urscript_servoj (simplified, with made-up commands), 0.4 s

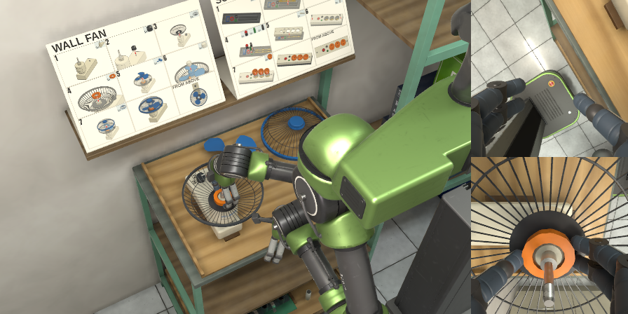R joints -56 33 68 -30 -75 -129, 477 269 1015, -1 1 -100, -100 -10 1, 48, tips 0 -34 146, 12 30 147, -12 30 147. L joints -2 -42 143 13 -68 138, 265 223 997, 3 21 -98, 79 -61 -10, 51, tips 0 35 145, 12 -34 147, -12 -34 147. Torso joints 758. Base. Camera -407 675 2354, 57 -29 -77, -47 -88 -1
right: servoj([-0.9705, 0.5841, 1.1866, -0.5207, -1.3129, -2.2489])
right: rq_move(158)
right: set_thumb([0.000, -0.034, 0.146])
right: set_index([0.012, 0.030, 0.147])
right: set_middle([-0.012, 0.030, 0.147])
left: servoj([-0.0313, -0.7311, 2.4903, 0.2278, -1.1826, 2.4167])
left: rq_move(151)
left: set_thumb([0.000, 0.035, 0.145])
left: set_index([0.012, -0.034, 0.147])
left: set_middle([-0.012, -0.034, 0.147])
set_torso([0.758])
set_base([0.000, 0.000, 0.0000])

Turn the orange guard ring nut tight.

right: servoj([-0.9937, 0.8658, 0.6755, -0.6628, -1.7681, -1.2749])
right: rq_move(193)
right: set_thumb([0.000, -0.022, 0.143])
right: set_index([0.012, 0.024, 0.146])
right: set_middle([-0.012, 0.024, 0.146])
left: rq_move(150)
left: set_thumb([0.000, 0.035, 0.146])
left: set_middle([-0.012, -0.033, 0.147])
